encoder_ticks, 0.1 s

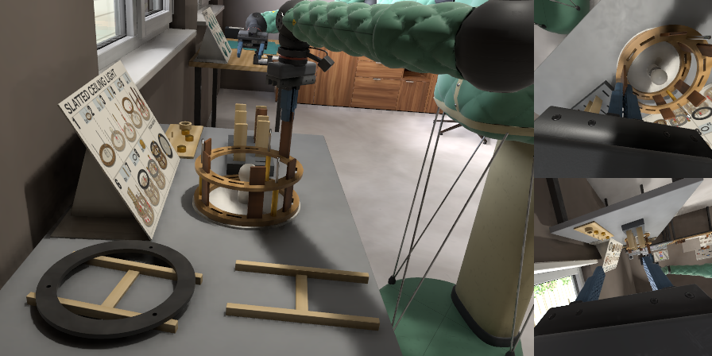R joints 53 81 -63 94 -29 66 90, 702 -524 973, 15 89 -42, -99 17 1, 66. L joints 87 52 -92 122 86 -87 18, 642 182 957, 0 0 -100, 80 60 0, 4. Torso joints 666. Camera 791 1214 1259, -10 -91 -41, -99 8 8
2647,2969,1328,3112,1713,2803,3071,66,3043,2635,996,3439,3027,1057,2249,4,666

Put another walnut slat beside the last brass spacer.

2647,2969,1328,3112,1713,2803,3071,66,3013,2632,984,3433,2991,1079,2248,0,666
